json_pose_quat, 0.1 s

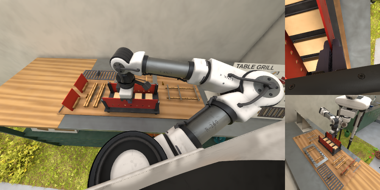R 518 -35 136, 0 0 -100, -95 32 0, 3. Base. Head -16 53. Camera 242 -21 536, 58 -17 -80, -28 -96 0
{"arm": {"position": [0.518, -0.035, 0.136], "rotation": [0.000, -0.583, 0.813, 0.001], "gripper": 0.003}, "base": [0.000, 0.000, 0.000], "head": [-0.280, 0.921]}

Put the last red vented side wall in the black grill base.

{"arm": {"position": [0.518, -0.035, 0.119], "rotation": [0.000, -0.582, 0.813, 0.001], "gripper": 0.000}, "head": [-0.278, 0.920]}
